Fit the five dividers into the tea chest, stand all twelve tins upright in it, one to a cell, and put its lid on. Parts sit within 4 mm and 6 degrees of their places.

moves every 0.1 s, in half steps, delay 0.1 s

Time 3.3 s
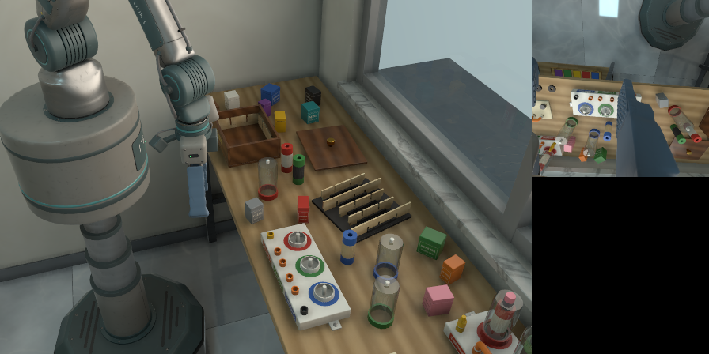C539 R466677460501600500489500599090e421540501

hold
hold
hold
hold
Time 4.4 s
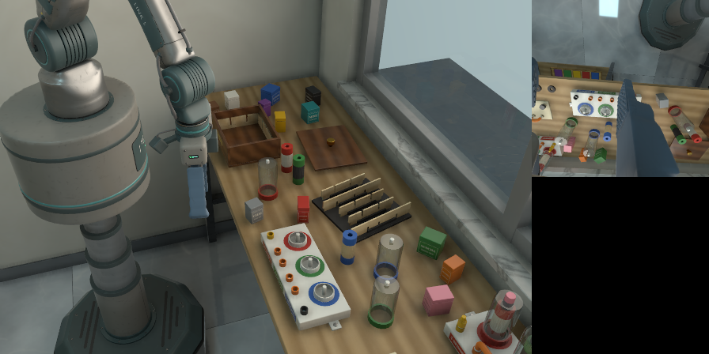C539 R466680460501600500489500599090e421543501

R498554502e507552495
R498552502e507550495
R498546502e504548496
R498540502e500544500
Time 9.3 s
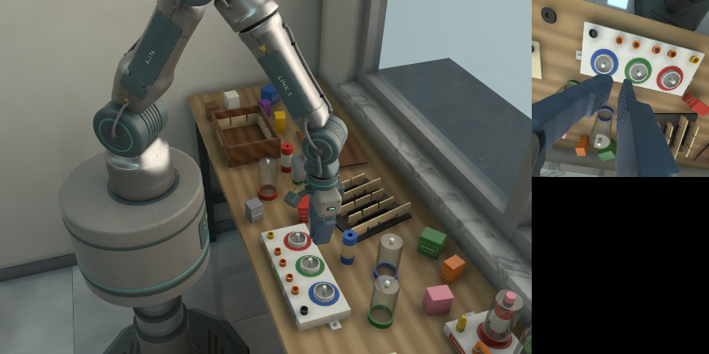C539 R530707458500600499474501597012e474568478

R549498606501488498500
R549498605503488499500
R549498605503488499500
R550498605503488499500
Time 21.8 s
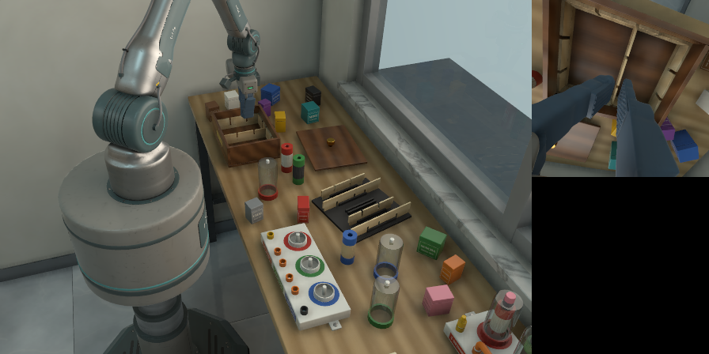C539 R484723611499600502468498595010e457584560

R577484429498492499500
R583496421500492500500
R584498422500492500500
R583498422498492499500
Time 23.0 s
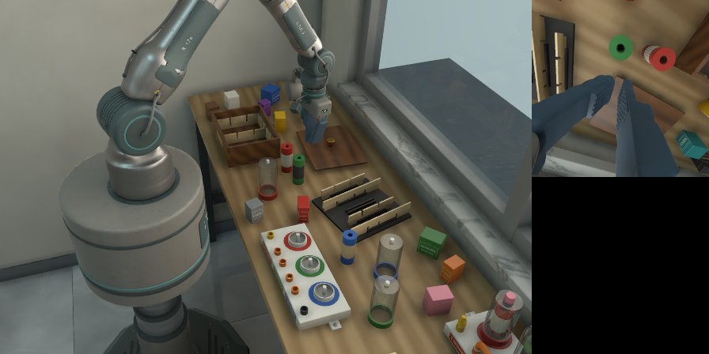C539 R534720566499600500454499589010e482581535

R583500424498492499500
R579514427500492500500
R571532435
R544548456499496497500
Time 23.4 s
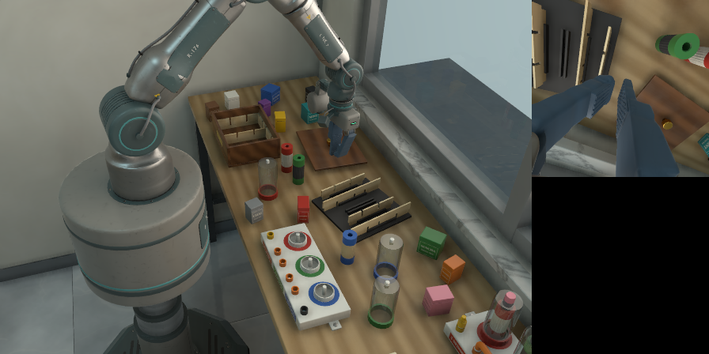C539 R550722552499600501448499586010e491585527

R519550479
R501534494
hold
R498498499500500500500
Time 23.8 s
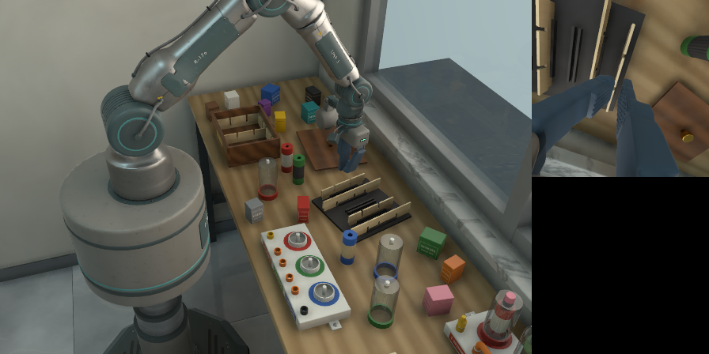C539 R555730547500600500447500585010e499592525

hold
hold
hold
R491522495
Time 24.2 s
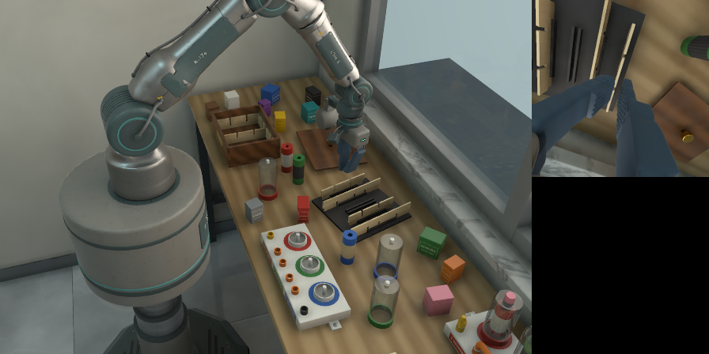C539 R555730547500600500447500585010e499592525

R488548493
R488562493
R494554494
R498542496
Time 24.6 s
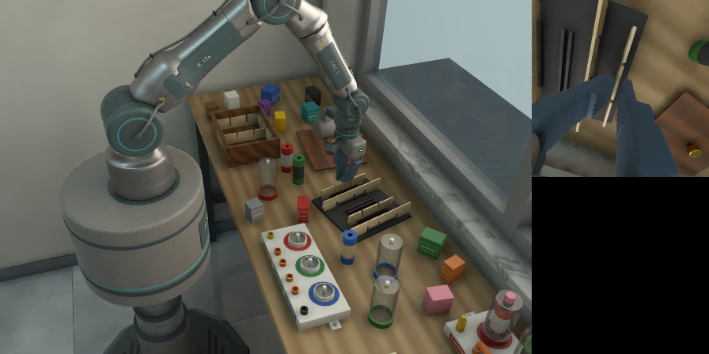C539 R554741547500600500447500585010e503598527

R500532496
R499518497
hold
hold
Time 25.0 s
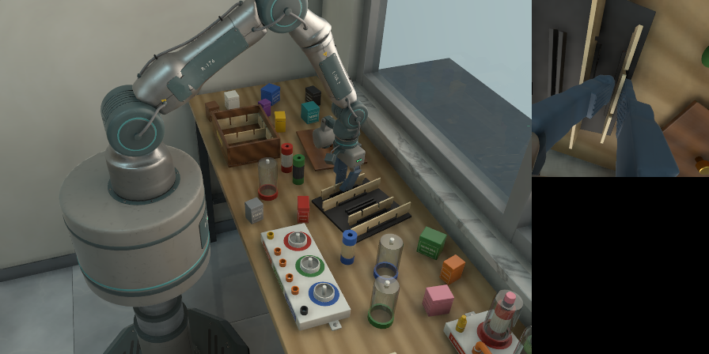C539 R554746546500600500447500585010e505602527

R498496499500500500490
hold
hold
hold
hold
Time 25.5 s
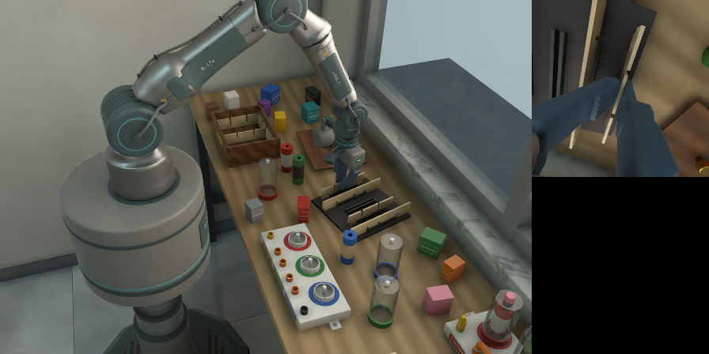C539 R554746546500600500447500585003e505602527

hold
hold
hold
R499470497
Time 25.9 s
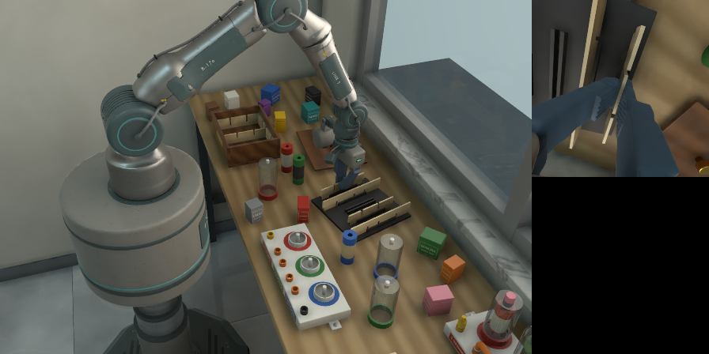C539 R554746546500600500447500585003e505602527

R499438497
R498398499
R493380500500496500500
R481382512500478500500
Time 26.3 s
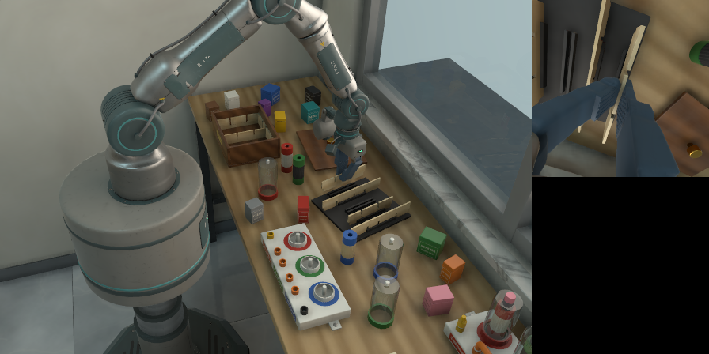C539 R554732546500600500447500585003e497590524

R465406523499460502500
R452446535499442502500
R445478538499434502500
R442498540500430500500
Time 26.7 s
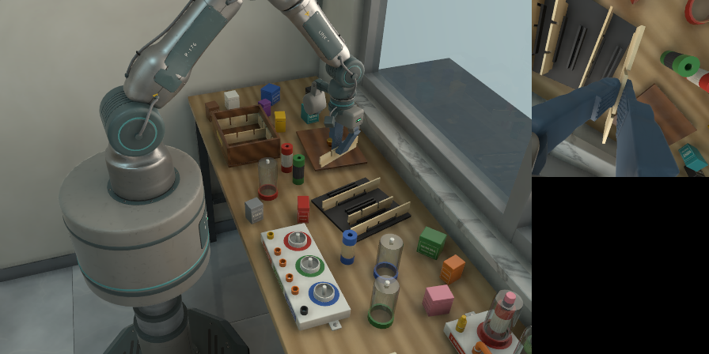C539 R548716551500600500428500570003e489582525

R440498541501430502500
R441498542501430502500
R441498540501430502500
R441498540501430502500
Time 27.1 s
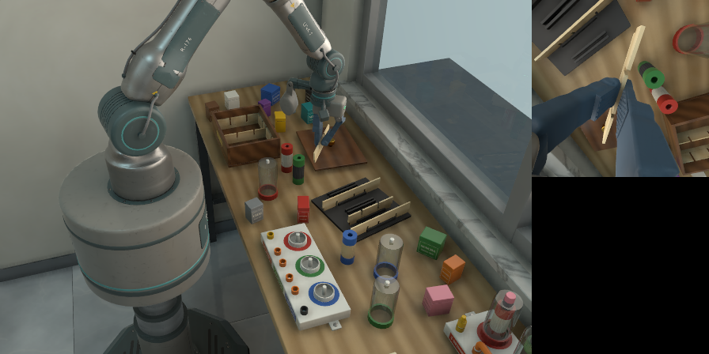C539 R537716559500600500404501527003e483579529

R442496540502430500500
R441496540502430500500
R440496541500430500500
R442498543500430502500
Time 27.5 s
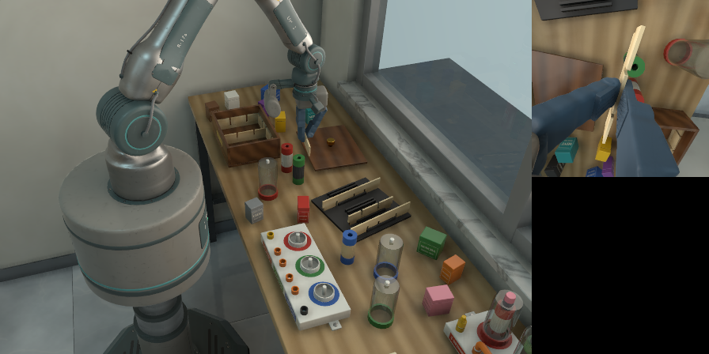C539 R525716568501600500402501478003e477577534

R441498541501430503500
R442498540502430501500
R442496541502430501500
R442498540502430501500
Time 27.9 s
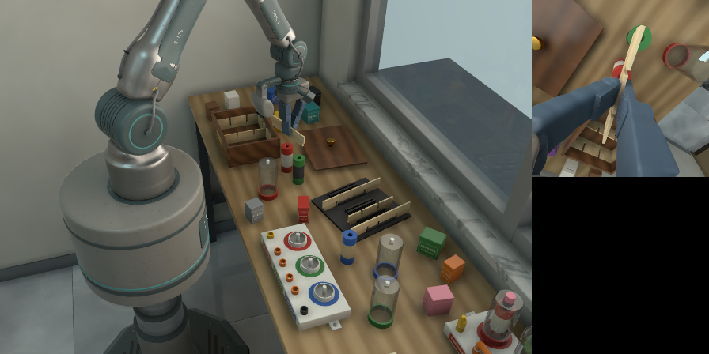C539 R513716577501600500424501435003e471575538

R441498540501430501500
R440498540501430502500
R440496541500430500500
R440496540500430500500
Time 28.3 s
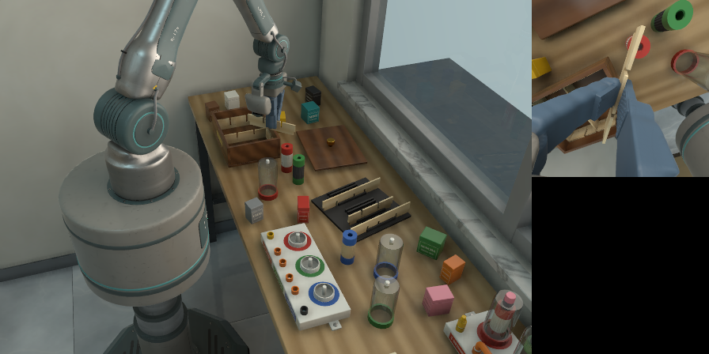C539 R502716585500600500465500406003e465575543

R442498541502430501500
R444512539502432502500
R450528536502438502500
R465546524500460500500
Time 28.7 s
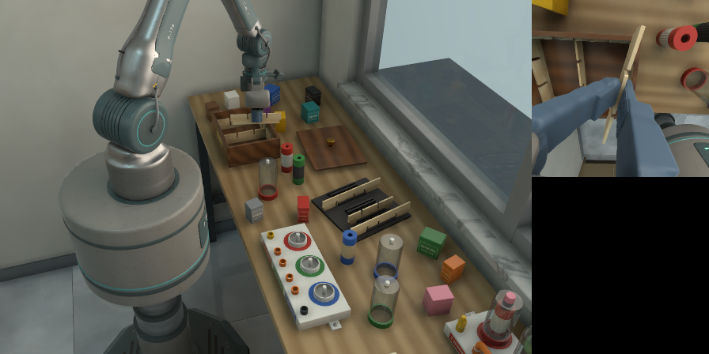C539 R490717594500600501513501401003e459575548

R481554510500482500500
R494538500502496501500
R499514497
hold
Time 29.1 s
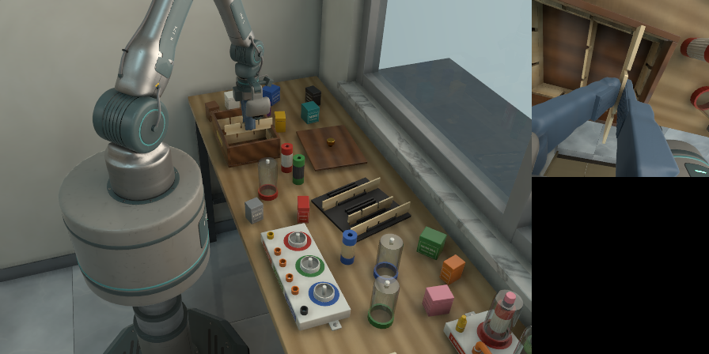C539 R486727597500600500531500405003e460581555

hold
hold
R501504498499500489500
R501512498500500479500
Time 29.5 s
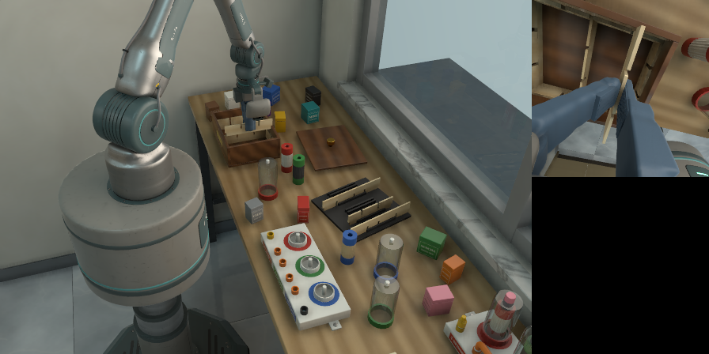C539 R486727597500600501531501405003e460581555

R498516499502500482500
R496514499
R496508499
R495504496499500502500
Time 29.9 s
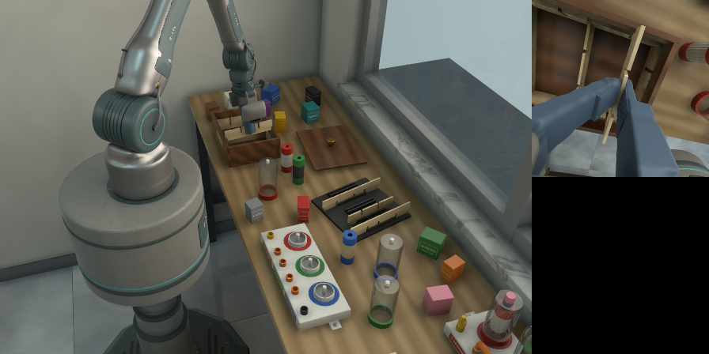C539 R486730597510600501531498405003e458582558

R495504496498500508500
R497510495495500515500
R497512497496500513500
R499512497
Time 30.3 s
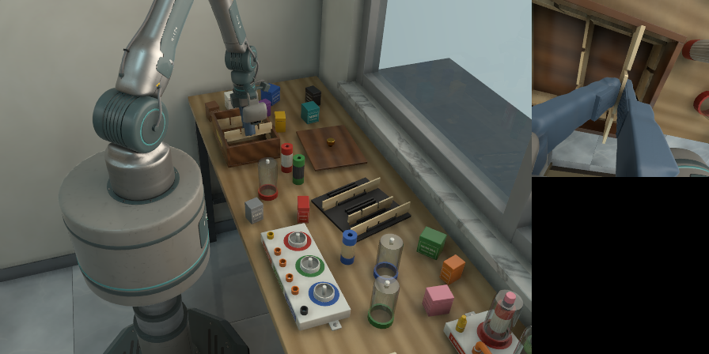C539 R486732597505600499531498405003e460584559

R498512499
R499518497
R499520497
R499518497
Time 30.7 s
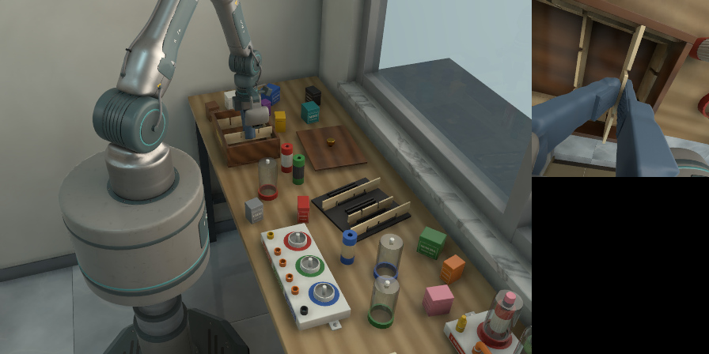C539 R485736597502600499531498405003e462587561

R499512497
R498508499
hold
hold
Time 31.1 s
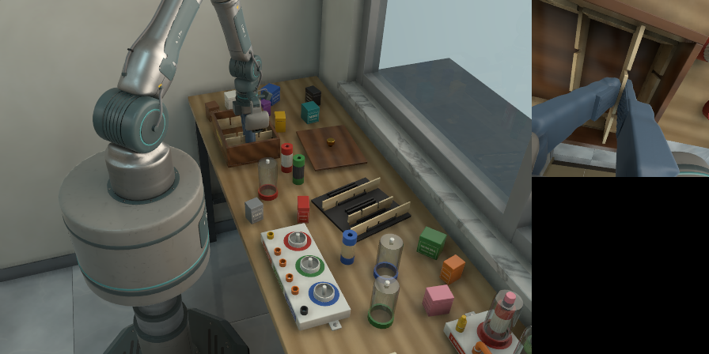C539 R485739597502600499531498405003e463589562

hold
R499506497501500498500
R497514497501500496500
R497520497
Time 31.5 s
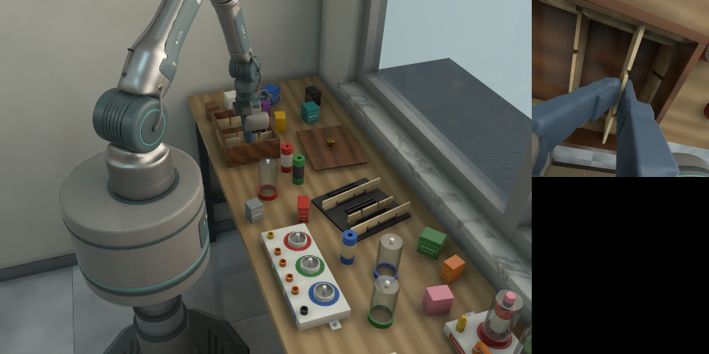C539 R486740597503600499531498405003e463590563

R497520497
R498518499500500500500
R498514499
R498510499499500502500
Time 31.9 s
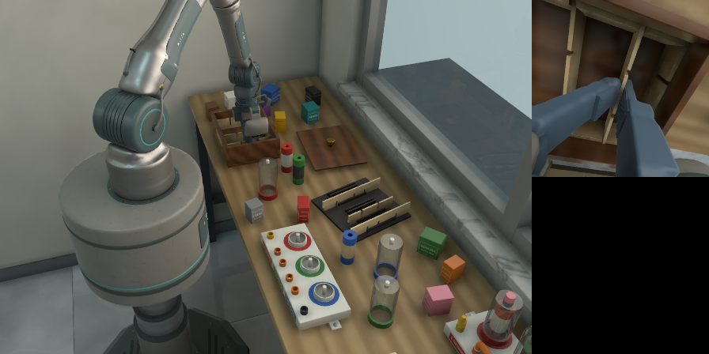C539 R485745597503600499531498405003e464593565

R499508497499500502510
R499504497499500502504
hold
R500498500
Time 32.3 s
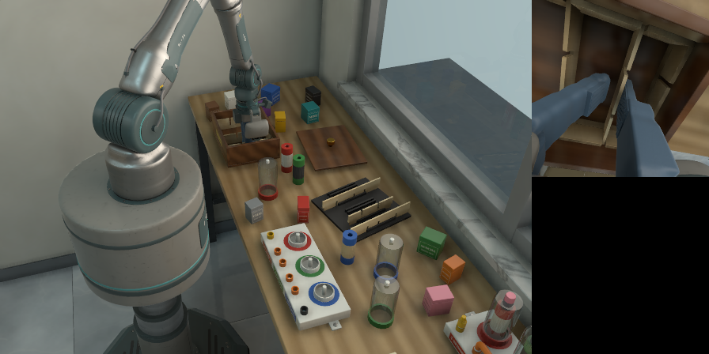C539 R485746597502600498531498405010e465594566

hold
hold
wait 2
R499464497
R499426497
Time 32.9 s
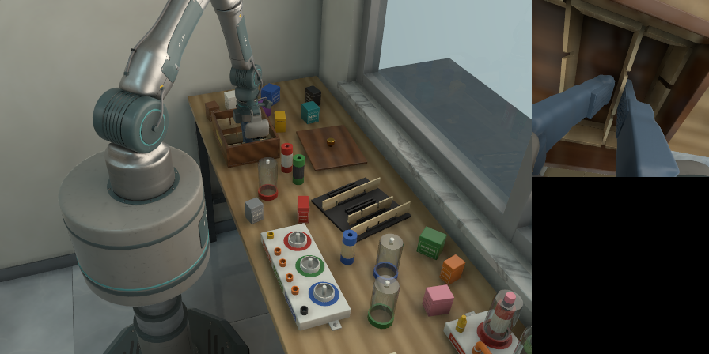C539 R485746597502600498531498405010e465594566

R499386496502500501500
R502376492501504503500
R522400476501524503500
R547440456501548502500
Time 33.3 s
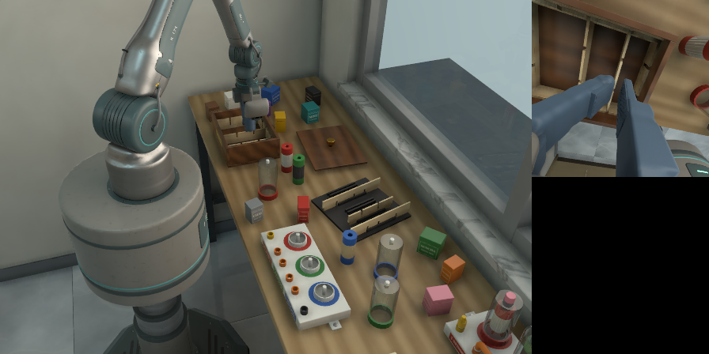C539 R487722595501600500525499403010e459578552

R563476440501564502500
R568492435500568500500
R568498434500570500500
R568498436500570498500
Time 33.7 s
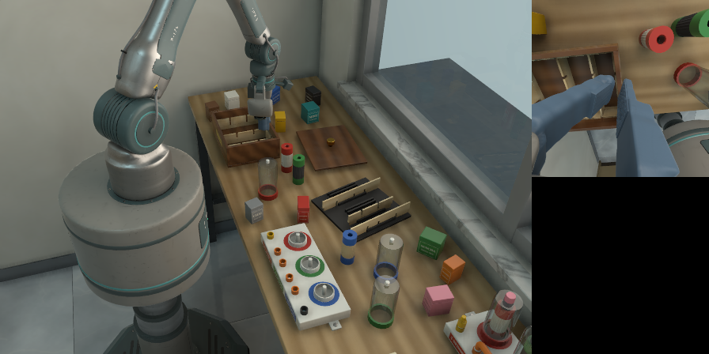C539 R500720583500600500479500402010e466576543

R570496434500570498500
R568498434497568499500
R568498435497568499500
R570498435499570498500
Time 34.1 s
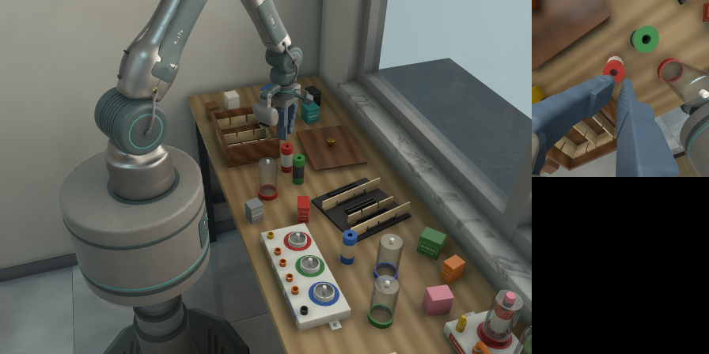C539 R513720572500600500441500420010e472576538

R569498433499570498500
R569498433499568499500
R568496435498568499500
R568496434499570497500
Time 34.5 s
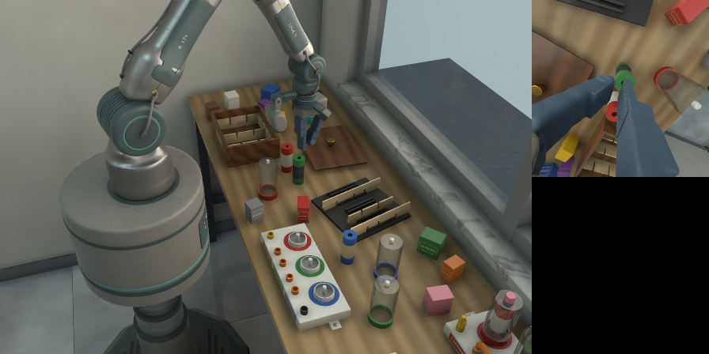C539 R529720557499600500407499462010e481578529

R569498435501570498500
R569498433501568498500
R569498434498568500500
R569496435498570498500
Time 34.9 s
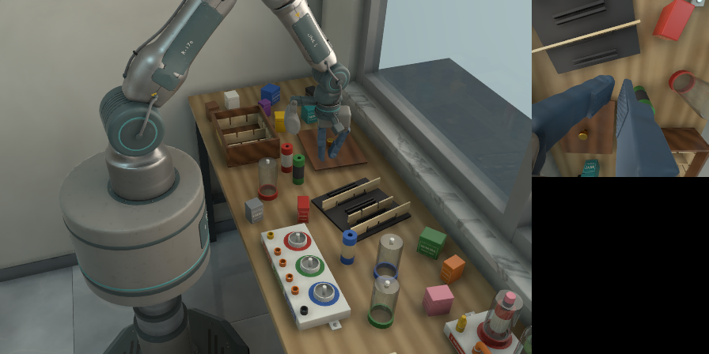C539 R542720546500600501400500504010e487580523

R569498436498570498500
R569496434500568498500
R567498434499568498500
R568500436499568498500
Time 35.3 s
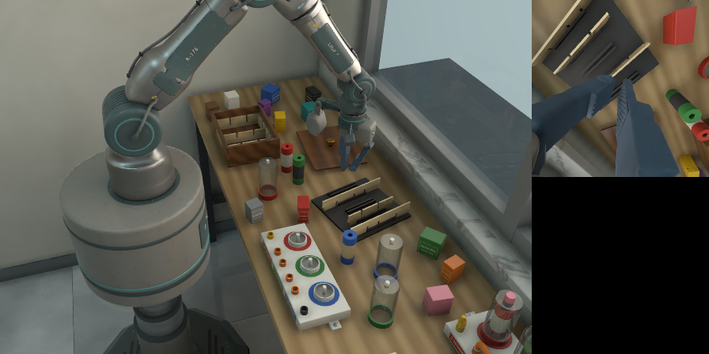C539 R556719533500600500414500551010e494584516

R568514439499566498500
R560530444499560498500
R539550463499540499500
R516554482498518499500
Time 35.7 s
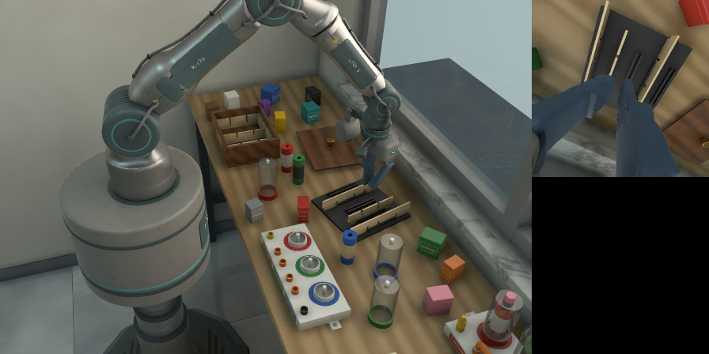C539 R569724521499600500444500583010e502591510

R499538497501504498500
hold
R497498501
hold
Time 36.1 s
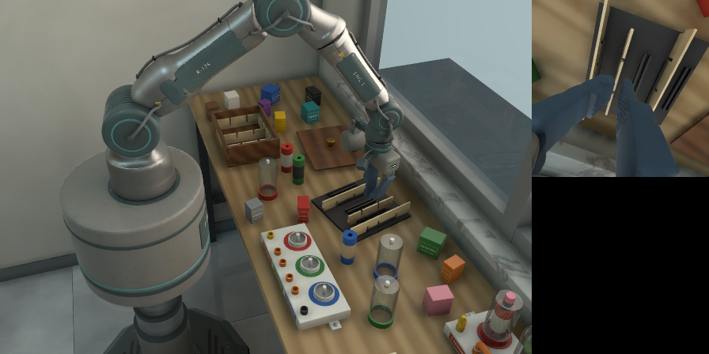C539 R570730520500600500447500585010e506596509

hold
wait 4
R497522501
R496546500
R494560499
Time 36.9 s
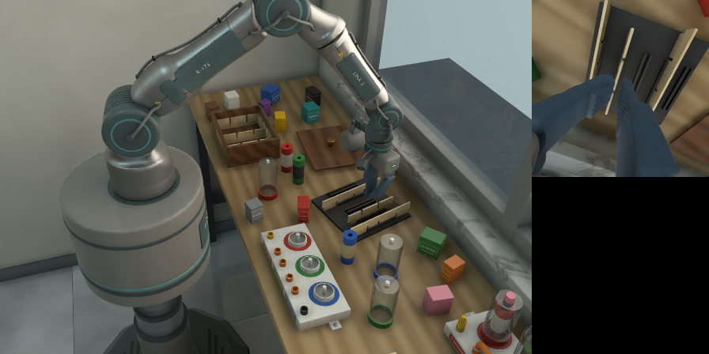C539 R570733520500600500447500585010e508599510

R498552496498500499500
R498542496
R499532497
R499516497
